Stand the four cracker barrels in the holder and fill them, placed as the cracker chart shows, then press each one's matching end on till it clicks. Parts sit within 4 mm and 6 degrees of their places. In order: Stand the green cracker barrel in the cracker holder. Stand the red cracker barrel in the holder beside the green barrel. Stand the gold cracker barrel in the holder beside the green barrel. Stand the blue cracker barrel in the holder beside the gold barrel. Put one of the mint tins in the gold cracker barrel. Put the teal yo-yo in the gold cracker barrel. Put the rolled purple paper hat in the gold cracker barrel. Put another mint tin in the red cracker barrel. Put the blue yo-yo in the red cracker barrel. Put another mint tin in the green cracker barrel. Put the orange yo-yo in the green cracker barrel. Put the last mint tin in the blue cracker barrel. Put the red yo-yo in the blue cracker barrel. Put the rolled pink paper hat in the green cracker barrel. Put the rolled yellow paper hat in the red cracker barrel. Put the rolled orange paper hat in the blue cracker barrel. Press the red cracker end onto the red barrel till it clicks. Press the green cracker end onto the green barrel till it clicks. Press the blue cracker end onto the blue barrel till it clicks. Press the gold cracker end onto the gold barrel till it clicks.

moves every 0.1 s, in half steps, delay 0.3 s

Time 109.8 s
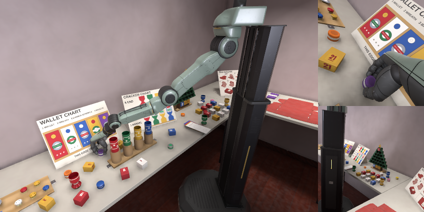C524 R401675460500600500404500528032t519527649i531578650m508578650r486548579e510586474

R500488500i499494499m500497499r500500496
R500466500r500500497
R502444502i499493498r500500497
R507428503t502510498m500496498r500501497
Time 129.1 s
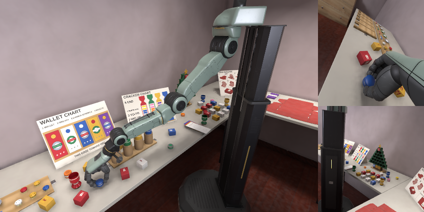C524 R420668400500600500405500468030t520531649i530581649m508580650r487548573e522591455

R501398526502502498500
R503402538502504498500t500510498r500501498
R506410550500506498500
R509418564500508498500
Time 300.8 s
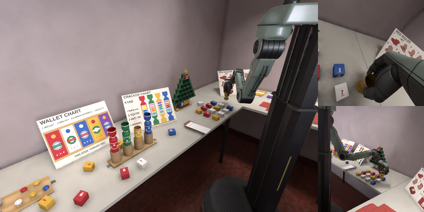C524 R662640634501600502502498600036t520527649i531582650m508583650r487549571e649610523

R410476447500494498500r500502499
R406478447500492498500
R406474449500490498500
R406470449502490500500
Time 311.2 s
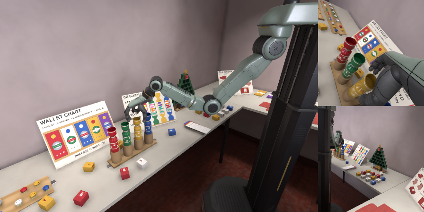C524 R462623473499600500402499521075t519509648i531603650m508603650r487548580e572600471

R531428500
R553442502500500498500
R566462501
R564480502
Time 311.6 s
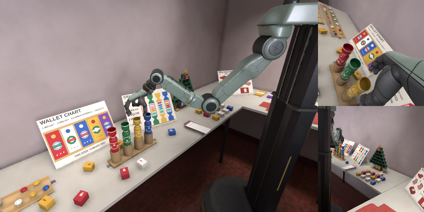C524 R465609473498600500402498521075t519509648i531603650m508603650r487548580e570598471

R553492502499498496500
R541500500
R527502501
hold
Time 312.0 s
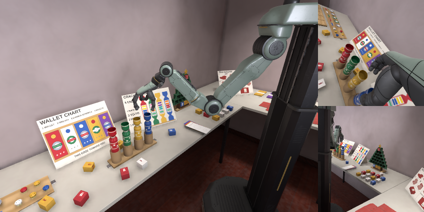C524 R478604473499600500402499520075t519509648i531603650m508603650r487548580e575603471

hold
R500500500
hold
hold
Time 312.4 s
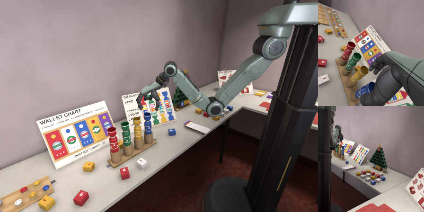C524 R482604473500600500402500520075t519509648i531603650m508603650r487548580e577604472

hold
hold
hold
hold
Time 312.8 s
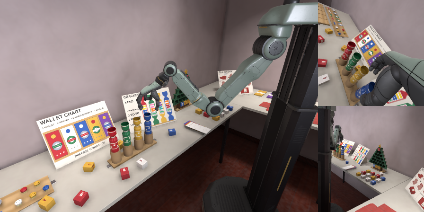C524 R482604473500600500402500520075t519509648i531603650m508603650r487548580e577604472

hold
hold
hold
hold
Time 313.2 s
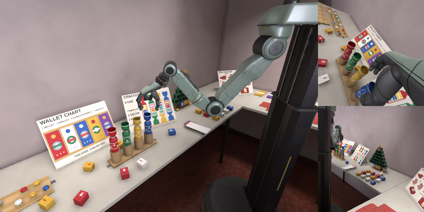C524 R482604473500600500402500520075t519509648i531603650m508603650r487548580e576604472

done
